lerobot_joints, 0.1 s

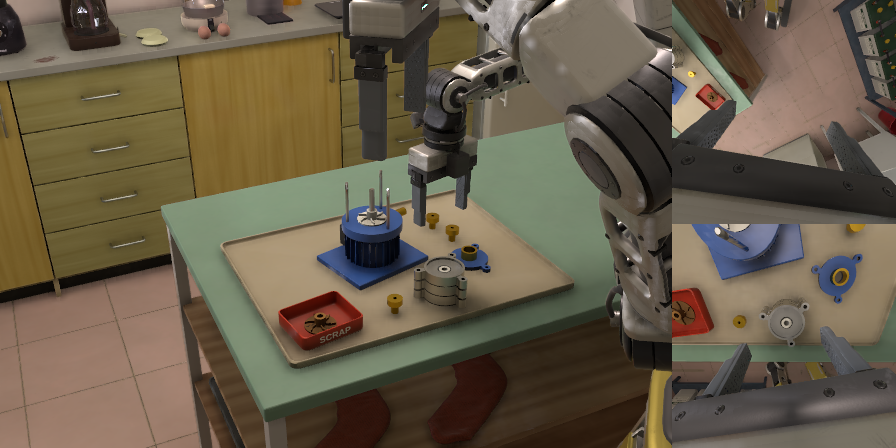R joints 113 59 -113 114 -80 83 84, 400 -252 173, 0 0 -100, -53 -85 0, 84. L joints -10 145 48 81 -34 115 -145, 320 244 530, 0 0 -100, 0 100 0, 110. Torso joints 439. Base. Camera 110 899 804, 34 -81 -49, -93 -37 -3
{"right_j1.pos": 113.5, "right_j2.pos": 58.7, "right_j3.pos": -113.0, "right_j4.pos": 114.1, "right_j5.pos": -80.2, "right_j6.pos": 82.7, "right_j7.pos": 84.2, "right_grip.pos": 76, "left_j1.pos": -9.7, "left_j2.pos": 145.4, "left_j3.pos": 47.8, "left_j4.pos": 80.9, "left_j5.pos": -33.5, "left_j6.pos": 115.2, "left_j7.pos": -145.4, "left_grip.pos": 100, "t1.pos": 439.4, "forward.pos": 0.0, "left.pos": 0.0, "turn_left.pos": 0.0}

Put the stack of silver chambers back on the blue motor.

{"right_j1.pos": 109.9, "right_j2.pos": 58.5, "right_j3.pos": -117.6, "right_j4.pos": 116.9, "right_j5.pos": -85.2, "right_j6.pos": 76.1, "right_j7.pos": 87.1, "right_grip.pos": 76, "left_j1.pos": -9.7, "left_j2.pos": 145.6, "left_j3.pos": 47.8, "left_j4.pos": 80.5, "left_j5.pos": -33.5, "left_j6.pos": 115.5, "left_j7.pos": -145.6, "left_grip.pos": 100, "t1.pos": 437.7, "forward.pos": 0.1, "left.pos": -0.1, "turn_left.pos": 0.0}
